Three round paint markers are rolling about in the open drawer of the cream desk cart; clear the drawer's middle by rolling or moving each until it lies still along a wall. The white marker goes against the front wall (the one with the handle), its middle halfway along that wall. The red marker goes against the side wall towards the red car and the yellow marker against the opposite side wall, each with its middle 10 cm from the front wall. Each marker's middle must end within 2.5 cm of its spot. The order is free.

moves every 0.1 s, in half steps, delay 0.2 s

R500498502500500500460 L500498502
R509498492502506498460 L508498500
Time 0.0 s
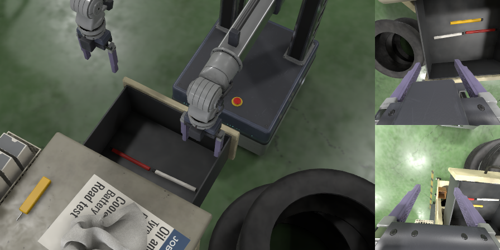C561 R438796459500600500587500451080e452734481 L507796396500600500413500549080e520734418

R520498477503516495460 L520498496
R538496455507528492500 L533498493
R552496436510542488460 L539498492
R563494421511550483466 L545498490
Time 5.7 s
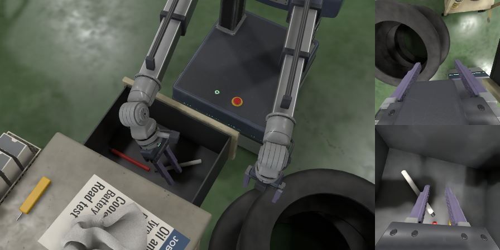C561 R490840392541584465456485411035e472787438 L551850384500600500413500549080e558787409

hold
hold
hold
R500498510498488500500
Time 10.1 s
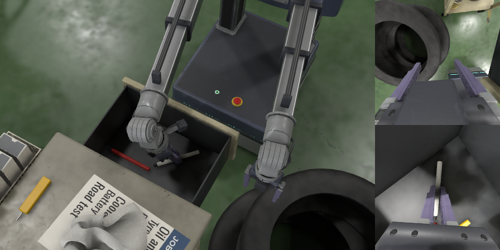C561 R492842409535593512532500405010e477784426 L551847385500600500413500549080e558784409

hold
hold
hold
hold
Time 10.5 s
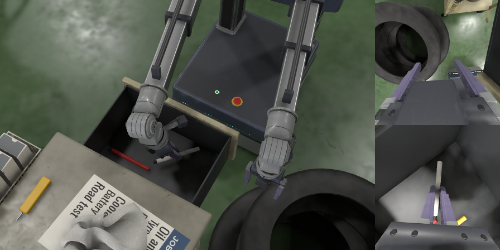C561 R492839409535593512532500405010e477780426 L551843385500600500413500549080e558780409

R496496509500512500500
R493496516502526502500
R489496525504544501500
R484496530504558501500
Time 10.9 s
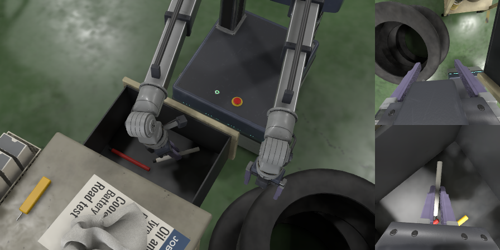C561 R491839410535593509524501403010e476781429 L551843385500600500413500549080e558781409

R483496534504564499500
R485496536504564499500
R486496532504560499500
R487496527504552499500
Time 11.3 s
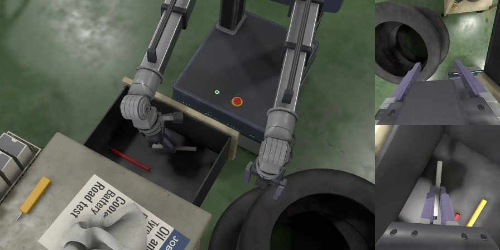C561 R488839417537593497481504402010e473781443 L551843385500600500413500549080e558781409

R490498521502538500500
R493498514502524500500
R497498507502512500500
hold
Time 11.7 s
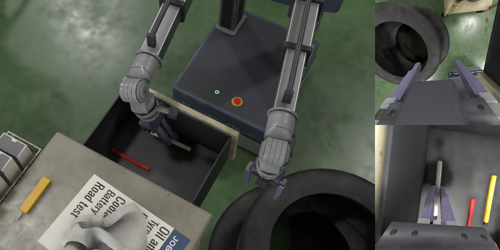C561 R486839421535593488453506412010e472781452 L551843385500600500413500549080e558781409

hold
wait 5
R500502502 L500502500
R500514502e500516502 L500514500e500516500
R500528500e500530502 L500528502e500530500
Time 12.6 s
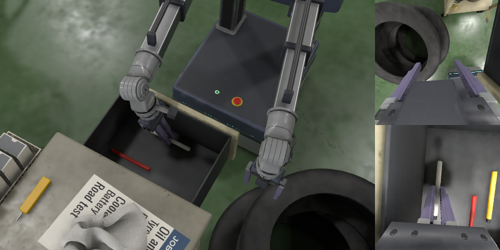C561 R486839421535593488452507413010e472781453 L551843385500600500413500549080e558781409

R500532500e500534500 L500532502e500534502
R500522502e500526502 L500522502e500526500
hold
R500498502 L500498502
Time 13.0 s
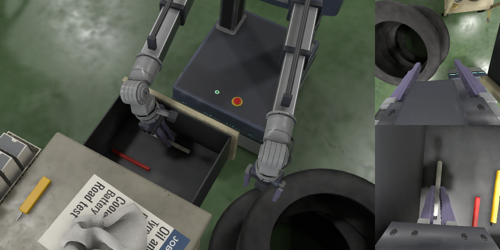C561 R486845421535593488452507413010e472787453 L551849385500600500413500549080e558787409

hold
hold
R498498502500500500525
hold
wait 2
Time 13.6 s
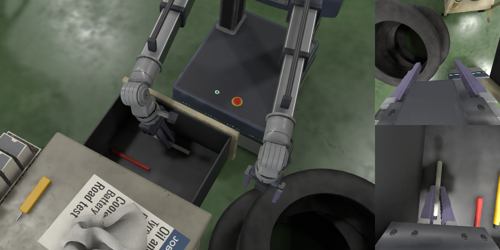C561 R486845421535593488452507413010e472787453 L551850385500600500413500549080e558787409

hold
hold
hold
hold
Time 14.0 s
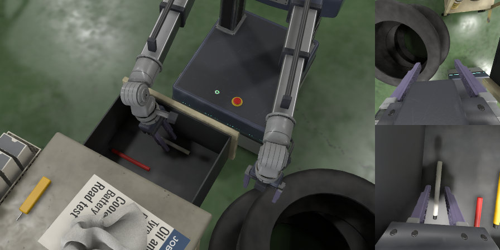C561 R486845421535593488452507413035e472787453 L551850385500600500413500549080e558787409

R500494500499500496500
R500486500499502488500
R500482500500502482500
R497480497500502482500
R493484485499502486500
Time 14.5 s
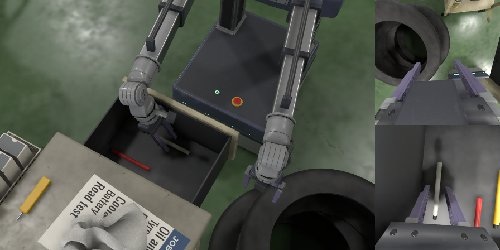C561 R486844421540591487451509413035e469787453 L551850385500600500413500549080e558787409

R486490472
R480496463
R480500463500498502500
R484506473500498510500
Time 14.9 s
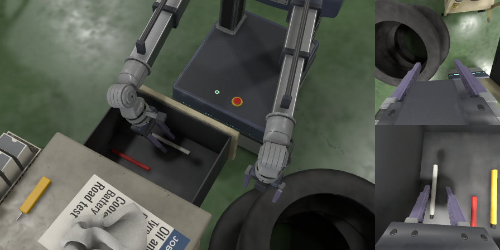C561 R484842417547587487451513414035e463787448 L551850385500600500413500549080e558787409

R493514487498498519500
R500514502498498519500
R507508515499500513500
R513502524499500506500
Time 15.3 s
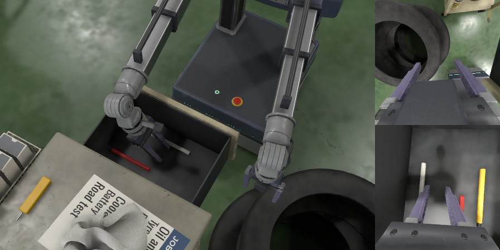C561 R481844412540591487452509413035e466787444 L551850385500600500413500549080e558787409

R516498529
R517498531
R515498532
R514498528
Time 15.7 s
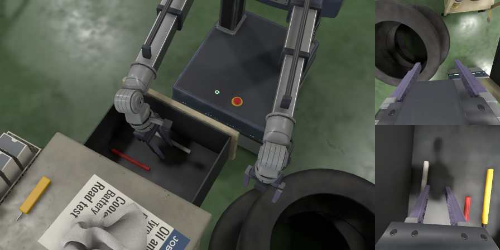C561 R484845417536592487451507413035e470787449 L551850385500600500413500549080e558787409

R510498520
R507498513
R501498506
R497498497
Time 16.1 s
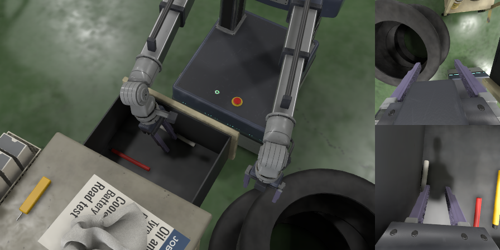C561 R486845421536592487451506413035e473787454 L551850385500600500413500549080e558787409

R491498488
R491498486
R494498491
hold
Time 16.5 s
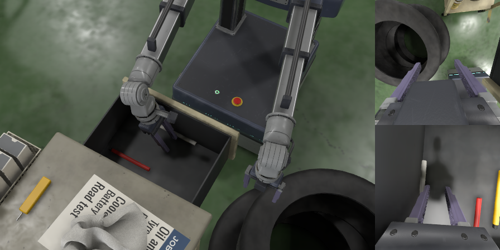C561 R485845420536592487451507413035e471787451 L551850385500600500413500549080e558787409

hold
hold
R492492490493500495500
R480484472486500491500
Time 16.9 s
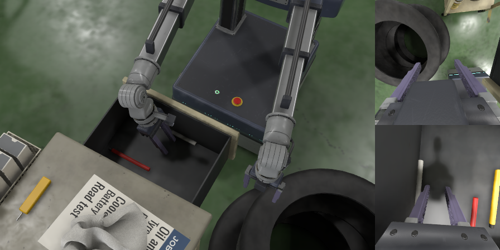C561 R485845419536592487451507413035e471787451 L551850385500600500413500549080e558787409

R465476450477500487500
R457472431471500488496
R451476423471500496500
R450484421473500506500
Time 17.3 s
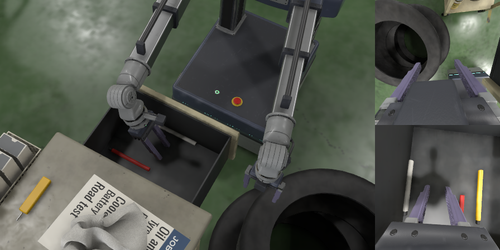C561 R478841409543586474452497413035e461787449 L551850385500600500413500549080e558787409

R456490428478502513500
R462494438481502514500
R474494454486502513500
R484496471490502510500
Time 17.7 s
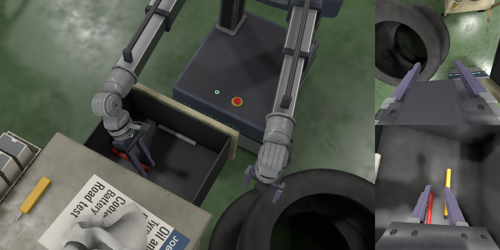C561 R469840394537584459452480415031e456787442 L551850385500600500413500549080e558787409

R493496485
hold
hold
hold
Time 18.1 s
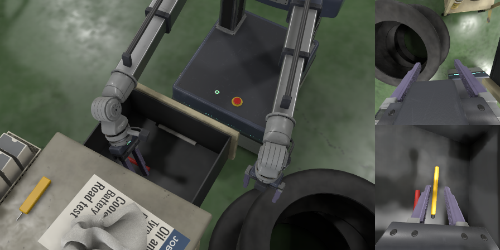C561 R467839390533583456453474416031e456787441 L551850385500600500413500549080e558787409

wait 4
R500506502509500502500
R500516502517502503500
R500520500523504503500
R500518500526504505500
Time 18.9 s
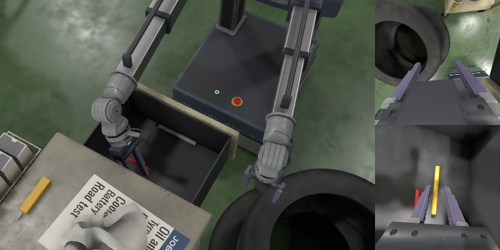C561 R467841390532586460452478415031e457787438 L551850385500600500413500549080e558787409

R500514502521502504500
R500508502515500503500
hold
hold
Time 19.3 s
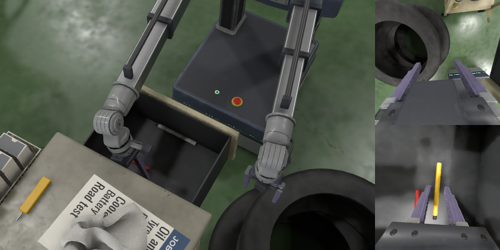C561 R467845390529592473451490413031e458787430 L551850385500600500413500549080e558787409

hold
R500498502500500500469
hold
hold
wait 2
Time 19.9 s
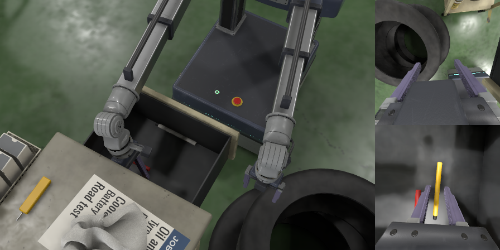C561 R467845390529592474451491413027e458787429 L551850385500600500413500549080e558787409

hold
hold
hold
hold
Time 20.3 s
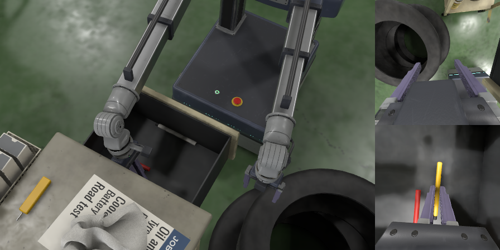C561 R467845390529592474451491413010e458787429 L551850385500600500413500549080e558787409

hold
R500492502 L500492502
R500480502e500482500 L500480502e500482500
R498466502e500470500 L500466502e500470500
R498462502e500466500 L500462502e500466500
R500470502e500474500 L500470500e500474500
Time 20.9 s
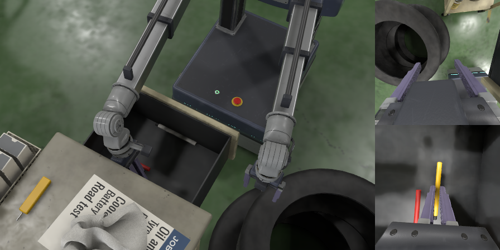C561 R467842390529592474451491413010e458784429 L551847385500600500413500549080e558784409

hold
hold
hold
hold
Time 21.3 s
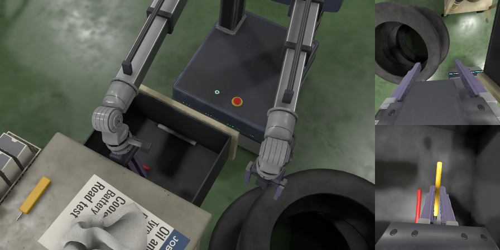C561 R467838390529592474451491413010e458780429 L551843384500600500413500549080e558780409

R504498509500488500500
R512498518502474500500
R518498529502456500500
R524498536504442501500
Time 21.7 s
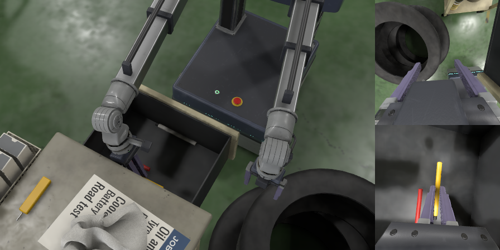C561 R468838391531592477459491409010e458780429 L551843384500600500413500549080e558780409

R527500539504436501500
R526498537504434501500
R526498533502434502500
R525498530502432502500
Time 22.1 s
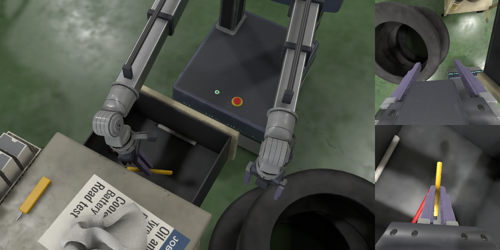C561 R473839399537593495502494400010e459780426 L551843384500600500413500549080e558780409

R524498528502432502500
R521498524502434502500
R519498523502434502500
R519498521502434502500
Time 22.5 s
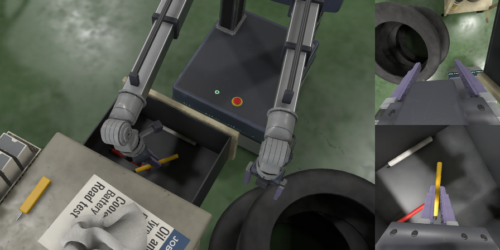C561 R477839403535593511543495410010e463780421 L551843384500600500413500549080e558780409

R518498517502434502500
R517498513503434503500
R517498511501434504500
R517498511500434502500
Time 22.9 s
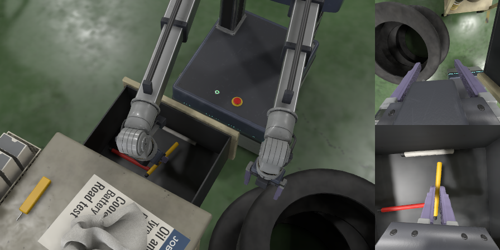C561 R482839407522593529584497445010e475780414 L551843384500600500413500549080e558780409

R514496509500434502500
R513496505500434502500
R515496503501432504500
R515496501501432504500
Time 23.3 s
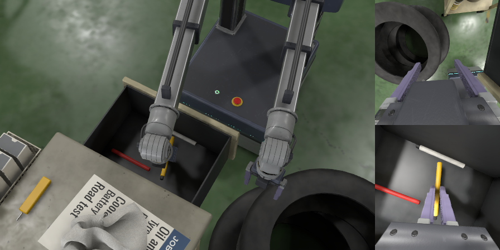C561 R485839409505593536599499490010e487780411 L551843384500600500413500549080e558780409

R512496499500434502500
R512498498498434502500
R511498496498434502500
R513496495498434502500
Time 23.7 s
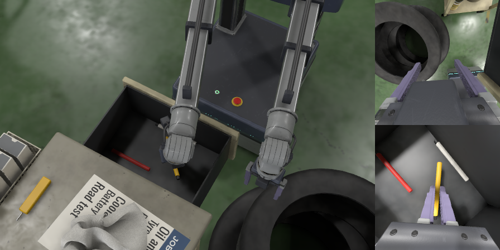C561 R488839408486593534593501538010e500780412 L551843384500600500413500549080e558780409

R513496493498434502500
R512496491498434502500
R512496491498434502500
R514496489498434500500
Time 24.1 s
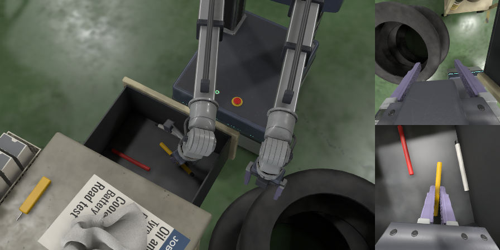C561 R490839406470593522564502577010e511780418 L551843384500600500413500549080e558780409

R514498489498434500500
R514496487498434500500
R516496486498432500500
R516496486498434500500
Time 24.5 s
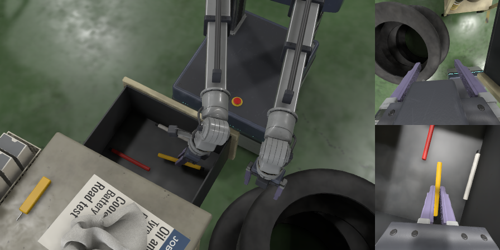C561 R493839404463593505522503598010e517780426 L551843384500600500413500549080e558780409

R516496486496434501500
R517496484496434501500
R521496483498434500500
R521498483498434500500
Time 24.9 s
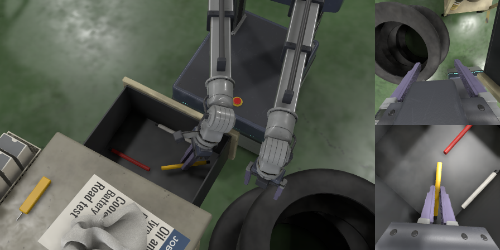C561 R497839400465592486474505596010e520780434 L551843384500600500413500549080e558780409

R523498485498434498500
R523498485498434498500
R523496485498440500500
R522496487498448500500
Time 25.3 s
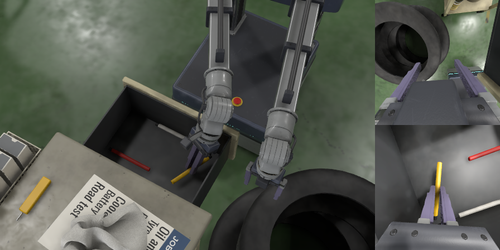C561 R502838396476592470432506573010e518780440 L551843384500600500413500549080e558780409

R519496492498460498500
R511498496500474498500
R505498497500488500500
R502498500500496500500
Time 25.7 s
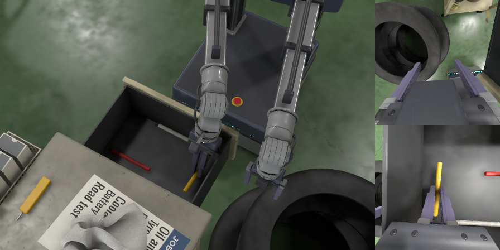C561 R505838394486592464414507550010e516780442 L551843384500600500413500549080e558780409

hold
hold
hold
hold
R498502502 L498502502
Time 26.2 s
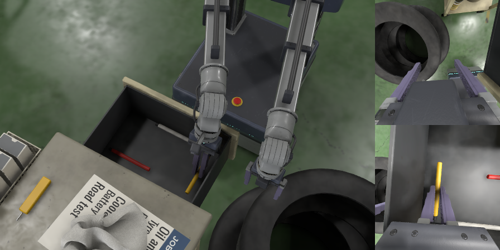C561 R506838394487592464413507549010e515780442 L551843384500600500413500549080e558780409

R498514502e500518500 L498514502e500518502
R498528502e500530500 L500528502e500530502
R500534500e500536500 L500534502e500536500
R500526500e500528500 L500526502e500528500
hold
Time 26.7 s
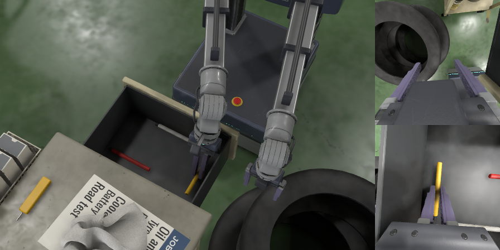C561 R506843394487592463413507549010e515786442 L551848385500600500413500549080e558786409

hold
hold
hold
R498498502502500500525
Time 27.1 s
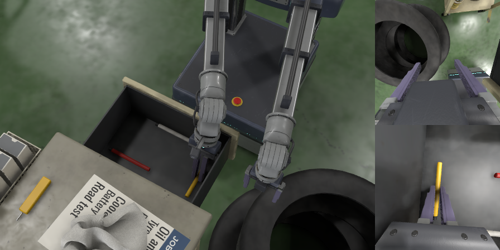C561 R506845394486592463413507548010e515787442 L551850385500600500413500549080e558787409

hold
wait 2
R500498502
hold
hold
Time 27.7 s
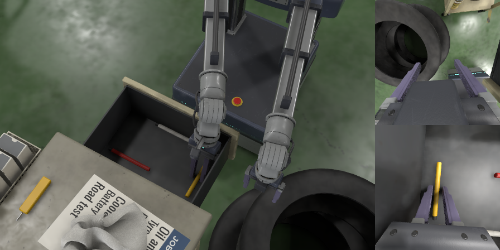C561 R506845394487592464413506549031e515787442 L551850385500600500413500549080e558787409

hold
R500496502497500497500
R500492502491500486500
R497488503485500477500
R493484504484500475500
